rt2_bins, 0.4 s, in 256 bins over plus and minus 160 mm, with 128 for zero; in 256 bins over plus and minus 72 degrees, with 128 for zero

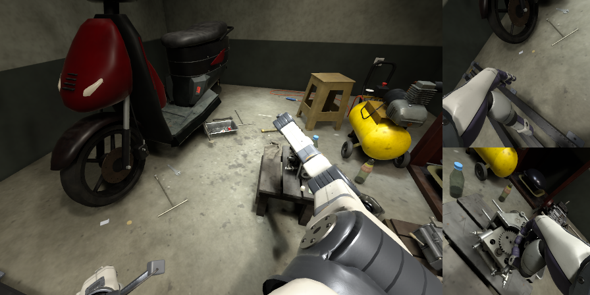R 351 -807 339, -2 -8 -100, -64 -77 8, 0, tips 18 35 106, 19 55 108, 7 45 63, -10 43 56, -22 42 52. L 382 11 347, 0 0 -100, -100 0 0, 96, tips 15 12 123, 21 -106 124, 4 -106 125, -13 -107 122, -28 -104 102. Base. Camera 113 -61 888, 58 -56 -59, -69 -72 0

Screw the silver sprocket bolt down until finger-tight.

0 128 126 128 130 132 179 249 127 124 129 127 132 129 128 128 128 128 128 129 128 128 128 128 128 128 128 128 128 0 128 128 128 128 128 128 128 128 128 128 128 128 128 128 128 128 128 128
